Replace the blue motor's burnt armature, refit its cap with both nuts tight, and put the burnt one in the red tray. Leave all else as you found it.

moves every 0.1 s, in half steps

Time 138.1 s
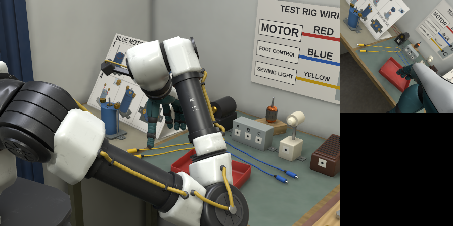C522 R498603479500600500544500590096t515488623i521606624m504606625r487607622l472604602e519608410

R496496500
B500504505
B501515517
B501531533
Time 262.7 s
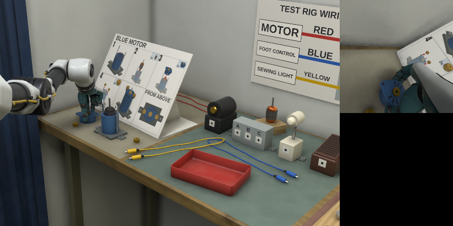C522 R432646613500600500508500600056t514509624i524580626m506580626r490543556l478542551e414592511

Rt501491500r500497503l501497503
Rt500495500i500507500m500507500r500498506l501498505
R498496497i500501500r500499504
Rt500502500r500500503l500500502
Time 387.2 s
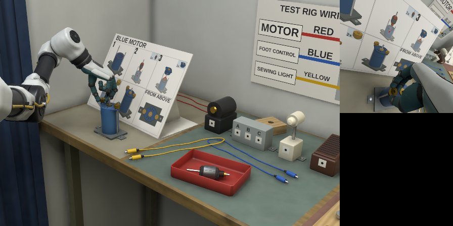C522 R449622592499600500598501520011t514533624i524559625m506559625r490540559l479540553e410594510

R500494500499554498500
R499494498499540498500
R499494498500522500500t505514496r500501499l500501499
hold
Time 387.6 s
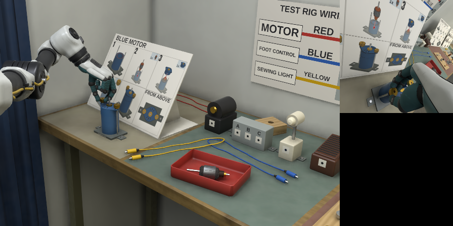C522 R449622592500600500600500494011t514533624i524559625m506560625r490541557l478541552e410582514

hold
Rt505512496i499495498m500495498
R499494498500498500500t502505499i499498499m500498499
R499496498500482500500t500499500i500501500m500501500
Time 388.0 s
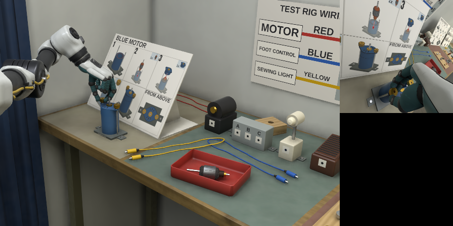C522 R449622592499600500600501494012t514532624i524560625m506560625r490542557l478542551e410581514

R499496498500464500500t500497500i500503500m500503500
R499496498501450497500t500496500i500505500m500505500
R500494496501448497500i500504500m500504500
R500496496500440500500t500498500m500502500
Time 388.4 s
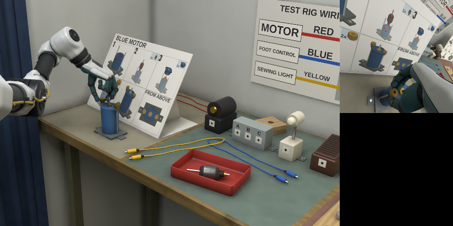C522 R449622592500600500598500521020t514529625i524564625m506564625r490542557l478542551e410594510

R498496497500418500500t501499500r500499502l501498502
R498498497500394500500t501500500r500499506l500499503
R498496497500378500500m500501500l500498506
R501494497500374500500
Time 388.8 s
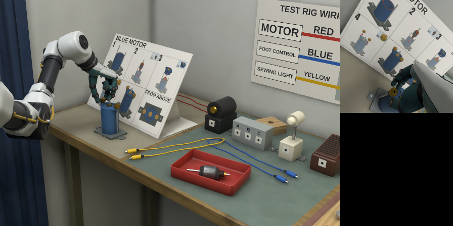C522 R449622592499600499567501574022t514528625i524565625m506565625r490540562l478540555e415607503

R499494498502370499500r500500502l500500503
R497496499502372499500t501506500i500495500m500496500r500500504l501500503
R497496499500370500500
R497494499501382502500i500495500m500495500
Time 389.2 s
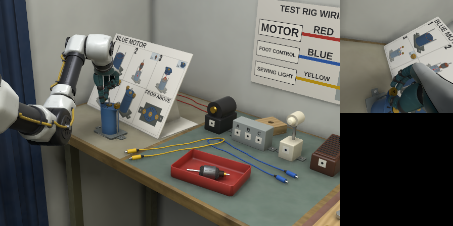C522 R449622592501600500490501599016t515531625i524562625m506563625r490540566l479539559e429607501

R498494497501422502500t500500499i500495500m500495500
R498494497501476502500t499500499i499499499m500495500
R496496498498544501500t500504499i499498499m500500499
R496496498498594501500t500509498i499496498m500499498r500500498l500500499
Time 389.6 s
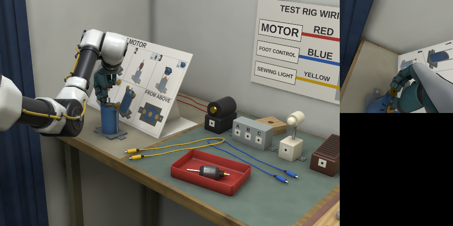C522 R449622592500600500466500594014t515531624i524561625m506560626r490540566l479539560e433604502

R496496498500622500500t501514497i499493498m500497498r500500497l500500497
R496496498502628499500t503514496i499493498m500495498
R497496499500630500500i498492498r500500497
R497496499500630500500m499495498r500500497l501501498
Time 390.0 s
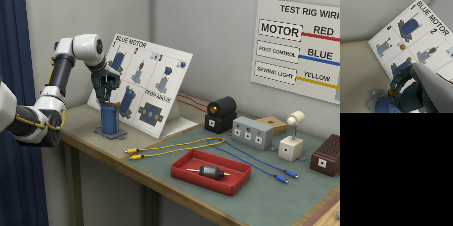C522 R449622592499600500544501590012t514533624i524561625m506560625r490540563l479539557e419609502

R498496501499626498500l501501498
R497496499499620498500t504513496r500500497l501501498
R499494498500598496500l500500498
R499494498501576497500r499500497l500500498
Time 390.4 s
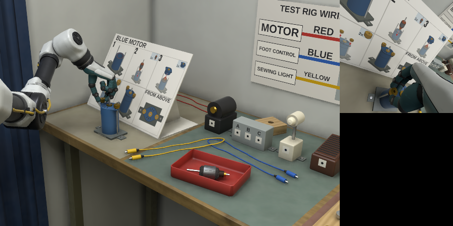C522 R449622592499600500594501535011t514533624i524560626m505559624r491540560l479540554e411599508

R499494498499562498500
R500494500500558500500r500501498l500500498
R499494498499548498500t502508498i499496499m500498499r500500499l500500499
R499494498500528500500t500501500i500499500m500499500r500500501l500500501
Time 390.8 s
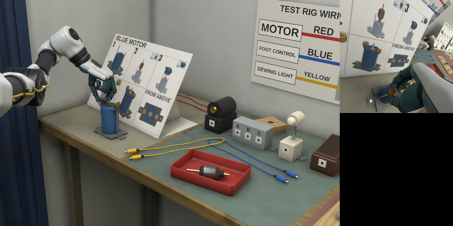C522 R449622592500600500600500502012t514532624i524560626m505559624r490541558l479540552e410585513

R499494498500504500500t500498500i500502500m500502500
R499496498500476500500t501496500i500504500m500504500
R498496497500458500500i500504500
R498496497500448500500
